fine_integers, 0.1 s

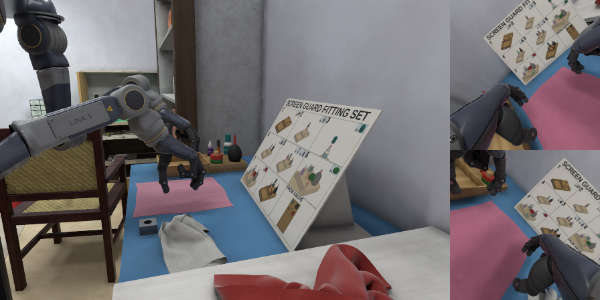R 439 -156 64, -1 0 -100, 98 18 -1, 56, tips 15 11 124, 24 82 125, 7 82 125, -10 40 66, -21 39 59. L 465 35 104, 6 -5 -100, -97 23 -7, 55, tips 15 -11 124, 23 -82 126, 6 -82 125, -10 -40 66, -22 -39 59. Base. Camera 363 -831 310, 27 94 -23, 96 -27 0
43876,-15577,6364,-20029,-24117,96,5580,1499,1122,12415,2369,8182,12523,653,8223,12537,-962,4049,6631,-2090,3884,5930,46525,3541,10414,-19366,24526,-1140,5550,1485,-1150,12431,2346,-8192,12557,613,-8207,12510,-1022,-4010,6579,-2176,-3872,5940,0,0,0

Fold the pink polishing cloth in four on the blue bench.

43871,-15578,6384,-20029,-24119,95,5565,1503,1113,12415,2367,8200,12524,649,8190,12532,-967,4010,6612,-2068,3881,5931,46696,3581,10560,-19296,24446,-1210,5527,1488,-1134,12430,2344,-8210,12558,591,-8184,12512,-1027,-4005,6571,-2127,-3919,5913,-1,10,1
